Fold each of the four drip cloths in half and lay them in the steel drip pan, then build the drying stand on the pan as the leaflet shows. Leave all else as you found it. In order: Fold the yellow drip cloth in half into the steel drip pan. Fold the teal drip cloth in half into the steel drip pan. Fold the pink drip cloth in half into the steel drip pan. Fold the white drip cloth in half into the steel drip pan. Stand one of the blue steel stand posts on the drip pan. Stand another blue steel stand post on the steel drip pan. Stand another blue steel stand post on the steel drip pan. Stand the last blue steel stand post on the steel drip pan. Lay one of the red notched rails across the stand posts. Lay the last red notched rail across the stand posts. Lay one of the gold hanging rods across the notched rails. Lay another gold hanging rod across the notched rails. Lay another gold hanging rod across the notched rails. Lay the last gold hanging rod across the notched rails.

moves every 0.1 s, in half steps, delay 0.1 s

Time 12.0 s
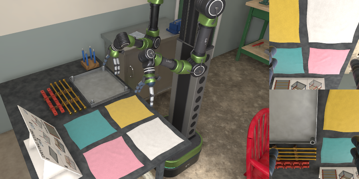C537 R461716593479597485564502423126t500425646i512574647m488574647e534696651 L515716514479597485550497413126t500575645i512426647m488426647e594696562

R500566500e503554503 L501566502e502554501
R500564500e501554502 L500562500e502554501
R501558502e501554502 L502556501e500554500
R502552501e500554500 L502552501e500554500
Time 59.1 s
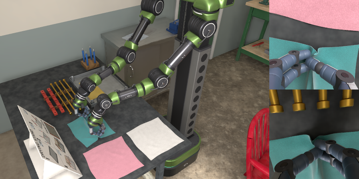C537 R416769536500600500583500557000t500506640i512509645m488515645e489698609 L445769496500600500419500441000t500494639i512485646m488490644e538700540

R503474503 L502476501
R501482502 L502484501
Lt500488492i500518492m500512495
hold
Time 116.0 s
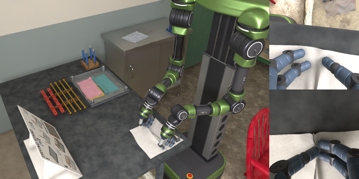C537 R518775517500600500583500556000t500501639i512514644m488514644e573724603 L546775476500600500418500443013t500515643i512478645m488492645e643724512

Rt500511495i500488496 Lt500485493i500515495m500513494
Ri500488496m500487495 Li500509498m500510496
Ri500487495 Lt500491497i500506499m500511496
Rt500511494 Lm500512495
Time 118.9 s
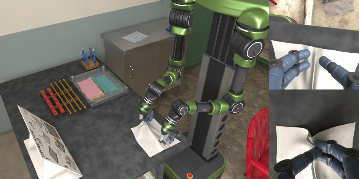C537 R518765517500600500583500556000t500506640i512509644m488509644e573724602 L546765476500600500418500443018t500519646i512483647m488484647e642724512

hold
L499500502t500504500i500495500m500495500
L493502506
L488504508500502500500t500506500i500494500m500494500
L484506511t500506500i500494500m500494500
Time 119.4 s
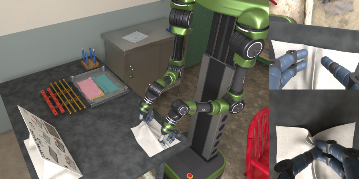C537 R518765517500600500583500556000t500506640i512509644m488509644e573724602 L546766476500600500418500443026t500522646i512479647m488479647e641724511

L482506509t500505500i500495500m500495500
L482506509500502500500t500507500i500493500m500493500
L486508508
L491512507
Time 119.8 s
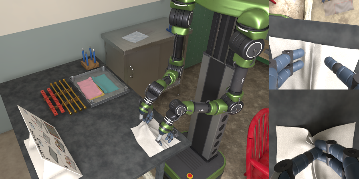C537 R518765517500600500583500556000t500506640i512509644m488509644e573724602 L543767477500600500417500444040t500529646i512472647m488472647e639724511

L497514503
L499516502
L501516502
L502518501
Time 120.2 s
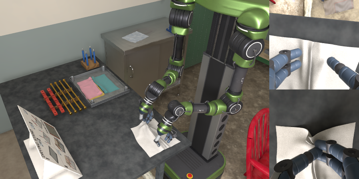C537 R518765517500600500583500556000t500506640i512509644m488509644e573724602 L542770478500600500417500445045t500532646i512470647m488470647e639724511

L502518501
L502518501
L501516502
L501514502
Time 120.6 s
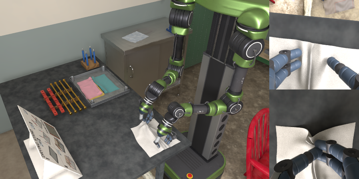C537 R518765517500600500583500556000t500506640i512509644m488509644e573724602 L542772478500600500417500445045t500532646i512470647m488470647e639724511

L500510500
L502508499
L502508499
L502508501
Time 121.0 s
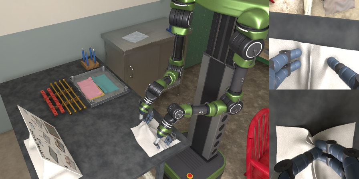C537 R518765517500600500583500556000t500506640i512509644m488509644e573724602 L542774478500600500417500445045t500532646i512470647m488470647e639724511

L502508501
hold
hold
Lt500495500i500505500m500505500
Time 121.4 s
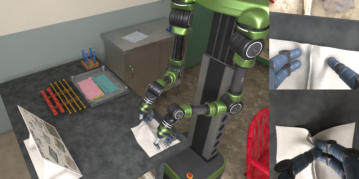C537 R518765517500600500583500556000t500506640i512509644m488509644e572724602 L542775478500600500417500444045t500532646i512470647m488470647e639724511

hold
L502506501t500495500
Lt500499500i500501500m500505500
Lm500505500
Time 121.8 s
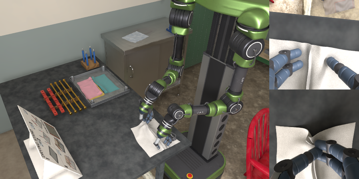C537 R518765517500600500583500556000t500506640i512509644m488509644e572724602 L542775478500600500417500444041t500530646i512469647m488474647e639724511

Li500501500m500505500
Lm500505500
Lm500505500
Lm500506500
Lt500496499i500503499m500503499
Lt500485496i500510498m500511497
Lt500476492i500518496m500518494
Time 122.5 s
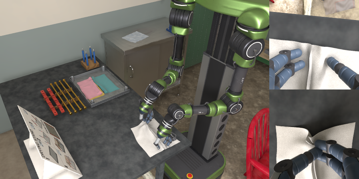C537 R518765517500600500583500556000t500506640i512509644m488509644e572724602 L542775478500600500417500445036t500528645i512472646m488477647e639724511

Lt500475490i500519494m500521492
Lt500481492i500517495m500519493
Lt500489496i500513496m500512496
Lt500493499i500508499m500510498
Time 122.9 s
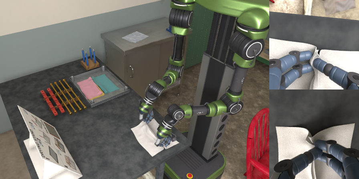C537 R518765517500600500583500556000t500506640i512509644m488509644e572724602 L542776478500600500417500445000t500506637i512490641m488493641e639724511

Lt500492499i500507499
Lt500491497i500508498m500512496
Lt500489496i500509497m500513495
Li500510496m500514495
Lt500488495
R501494502 L502492501i500510496m500515494
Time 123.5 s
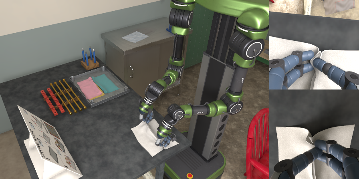C537 R518765517500600500583500556000t500506640i512509644m488509644e573724602 L542775478500600500417500445000t500506640i512492643m488494644e639724511

R501488502 L504478501t500487494i500510496
R499482502 L505466503m500515493
R499480502500502500500 L507458502t500486493i500511495m500516493
R499478502 L507458502
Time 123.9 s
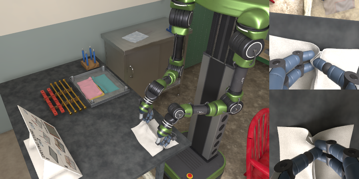C537 R517763517500600500583500556000t500506640i512509644m488509644e572724602 L542771478500600500417500445000t500506641i512492643m488495645e640724511

R499478502 L507458502
R499478502 L507458502i500511495
R499480502500502500500 L505456503m500516492
R499480502 L507458502
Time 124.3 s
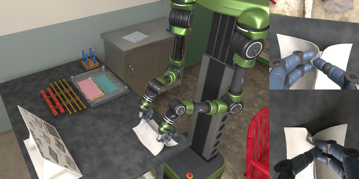C537 R517760517500600500584500555000t500506640i512509644m488509644e572724601 L543765478500600500417500445000t500506641i512493644m488495645e640724511

R499478502 L505456503t500485492
R498468507500502500500 L506452507i500511495
R497456511500504500500 L503444512
R496446516 L502438514
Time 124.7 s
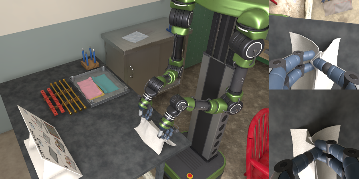C537 R516755518500600500584500554000t500506640i512509644m488509644e571724600 L544756479500600500417500445000t500506641i512493644m488495645e639724510

R497440518500504500500 L501436516
R497438518500504500500 L500434515
R497438518502504499500 L499434517
R497438518502504499500 L501434516
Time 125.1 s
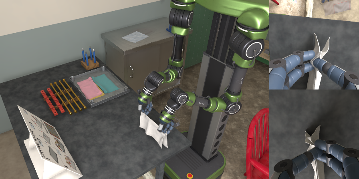C537 R516747520500600499586500552000t500506640i512509644m488509644e571724598 L544747481500600500417500445000t500506641i512493644m488495645e636724510

R497440518502506499500 L501436516
R492452523500506500500i500487494 L496450522
R489468532501506502500 L488466531
R479480543501506502500 L481480543
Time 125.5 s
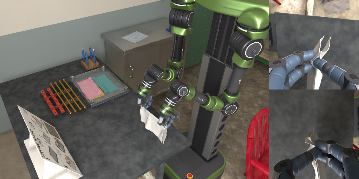C537 R515738523500600500587500549000t500505640i512509644m488509645e569724597 L543738484500600500417500445000t500506641i512493644m488495645e631724509

R476486555500508500500 L474484553
R470486561500510500500 L472486560
R467486566500510500500 L467486566
R467484566501510502500 L469486565
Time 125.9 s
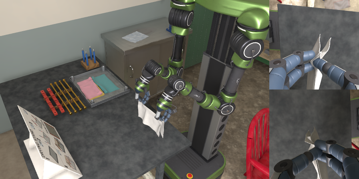C537 R510735532500600499589500545000t500505640i512509644m488509645e571724599 L539735493500600500417500445000t500506641i512493644m488495645e626724509

R469486565502510501500 L468486563
R473486558502510499500 L473486558
R477488550502508499500t500514491 L477488550
R485492535 L485492534
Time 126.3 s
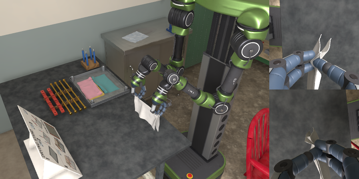C537 R505733543501600500592500540000t500505640i512509644m488509645e572724600 L533733504500600500417500445000t500506641i512493644m488495645e620723510

L493496519
R498498507
hold
L502500499
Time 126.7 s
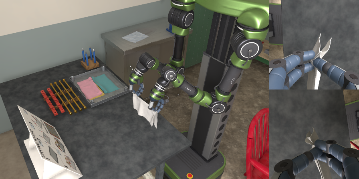C537 R503732545500600500592500539000t500506640i512509644m488509645e572724601 L532732506500600500417500445000t500506641i512493644m488495645e619723511

hold
hold
hold
hold
B500499500
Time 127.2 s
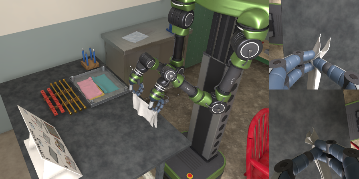C537 R503732545500600500592500539000t500506640i512509644m488509645e572724601 L532732506500600500417500445000t500506641i512493644m488495645e619723511

B500495500
B500487500
B500479500
B500471500
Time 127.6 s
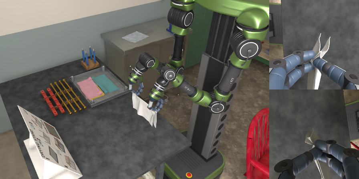C537 R501732548500600501592500539000t500506640i512509644m488509645e570724604 L530732509500600500417500445000t500506641i512493644m488495645e616723514

B500464500
B499457500
B499451500
B499445500
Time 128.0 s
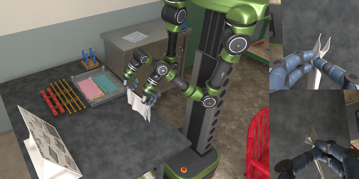C537 R490732565500600500592500539000t500506640i512509644m488509645e560724619 L518732526500600500417500445000t500506641i512493644m488495645e607723528

B500441500
B500437500
B500433501
B499430501
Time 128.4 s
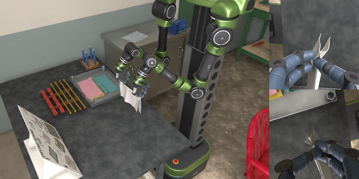C537 R477732584500600500592500539000t500506640i512509644m488509645e546724640 L505732544500600500417500445000t500506641i512493644m488495645e592723549

B499428500
B499427500
B499427500
B499429500
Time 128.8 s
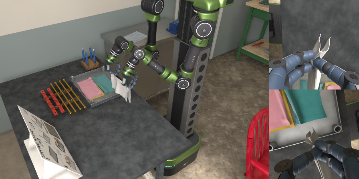C537 R460732609500600500592500539000t500506640i512509644m488509645e529724664 L488732570500600500417500444000t500506641i512493644m488495645e575723574

B500431500
B500433500
B500436500
B499441500
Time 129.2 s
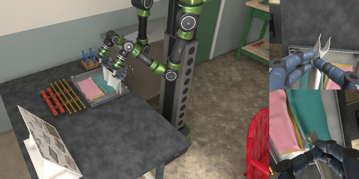C537 R444732631500600500592500539000t500506640i512509644m488509645e513724687 L472732592500600500417500444000t500506641i512493644m488495645e560723597

B499446500
B499451500
B500457500
B500465501
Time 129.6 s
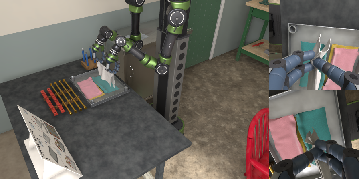C537 R432732650500600500592500539000t500506640i512509644m488509645e502724704 L460732611500600500417500444000t500506641i512493644m488495645e548723614

B500472500
B500480500
B500487500
hold
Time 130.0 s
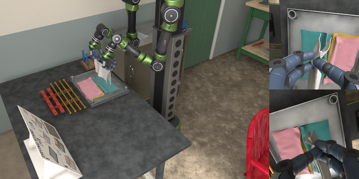C537 R427732656500600500592500539000t500506640i512509644m488509645e496724712 L455732617500600500417500444000t500506641i512493644m488495645e543723622

hold
hold
hold
hold
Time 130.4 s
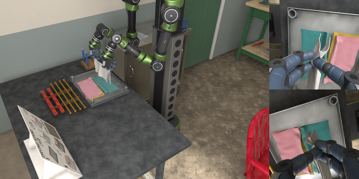C537 R428732656500600500592500539000t500506640i512509644m488509645e496724712 L456732617500600500417500444000t500506641i512493644m488495645e543723622

hold
R492506494 L492506494
R483514484 L482516482
R471522473 L469526471
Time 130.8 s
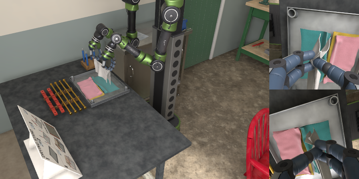C537 R426733655500600500592500539000t500506640i512509644m488509645e495724711 L455733616500600500417500444000t500506641i512493644m488495645e542723622

R463528467 L463532465
R459530466 L458534462
R457530467 L458534462
R462528469 L461532465
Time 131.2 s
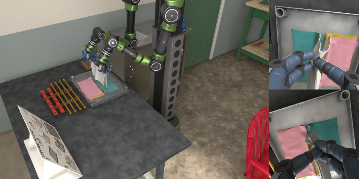C537 R420738649501600501592499539000t500506640i512509644m488509645e491724707 L448739610501600500417501444000t500506641i512493644m488495645e539722621

R468526474 L466528470
R480528483 L477530479
R492534494499502502500 L493534490
R508538506497502503500 L509538502497500503500
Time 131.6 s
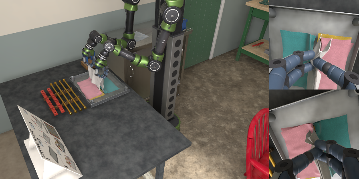C537 R415744646500600500592500539000t500506640i512509644m488509645e489724705 L443745606501600500417501444000t500506641i512493644m488495645e537722620

R523538514495500506500 L522538512495500506500
R531532520496500507500 L530532518496500507500
R534526524496500507500 L533526522496500507500
R532522524496500507500 L533520522496500507500
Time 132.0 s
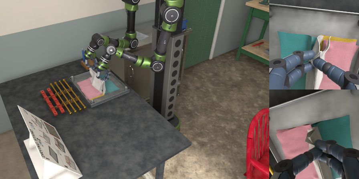C537 R419749648497600498592503539000t500506640i512509644m488509645e496724711 L447750609497600498417497444000t500506641i512493644m488495645e544723620

R531520522496500507500 L533520520496500507500
R531522520496500507500 L533520520496500507500
R531522520496500507500 L533522520496500507500
R531524522496500507500 L533522520494500508500
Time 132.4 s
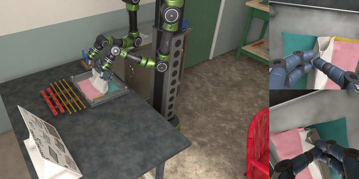C537 R424753652493600496592508538000t500506640i512509644m488509645e503724718 L451753612493600495417492445000t500506641i512493644m488495645e552724621

R531524522496500507500 L531524520494500508500
R531524520496500507500 L528524519
R529526521494500508500i500487494 L528526519495500506500
R528528519494500508500 L528526517496500507500
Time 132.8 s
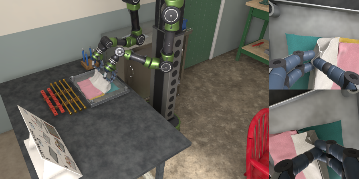C537 R429757655489599492592513538000t500506640i512509644m488509645e510722726 L456758615489599492418487445000t500506641i512493644m488495645e560724620

R526528519 L528526517496500507500
R528528517496500507500 L528528517496500507500
R526528518496500507500 L527528515496500507500
R524530518496500507500 L525530516496500507500
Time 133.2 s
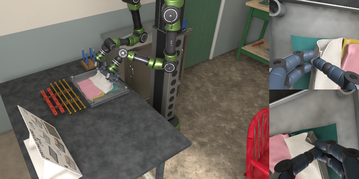C537 R432762658486598490591517538000t500506640i512509644m488509645e515720732 L460762618486598490418483445000t500506641i512493644m488495645e566724619

R523530516496500507500 L523528514496500507500
R521532515494500508500 L523530514496500507500
R521532515 L522530512496500507500
R521532515495500506500 L520530513495500506500
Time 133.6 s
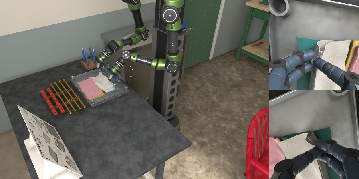C537 R436767660481597487590522537000t500506640i512509644m488509645e519717738 L464767620481597487419477446000t500506641i512493644m488495645e572723618

R518530513495500506500 L518528512495500506500
R513522509 L513520509
R507512504 L507512504
R502504501499500502500 L504504501499500502500
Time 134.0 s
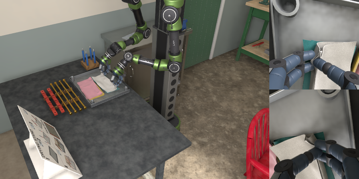C537 R438771661479597485590525537000t500506640i512509644m488509645e521715741 L465771622479597485419475446000t500506641i512493644m488495645e574723616

hold
hold
hold
R506500505503500497500 L505500503503500495500
R509500508505500494500 L510502505504500493500t500485493
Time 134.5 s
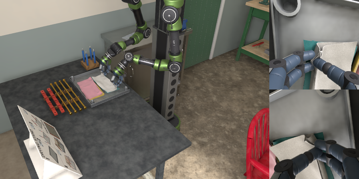C537 R438771661479597485589525537000t500506640i512509644m488509645e521715742 L466771622478597485420474447000t500506641i512493644m488495645e575723616

R508500506507500490500t500505496i500492496m500491496 L507500504507500490500t500491496i500506497m500509495
R503498503509500487500t500492502i500498500m500497500 L505498503509500487500t500502502i500497501m500498500
R500498500510500485500t500476505i500510502m500510502 L502496499510500485500t500513504i500488503m500486502
R500496500512500484500t500476505i500512502m500512502 L500496500510500485500t500516504i500487502m500485501
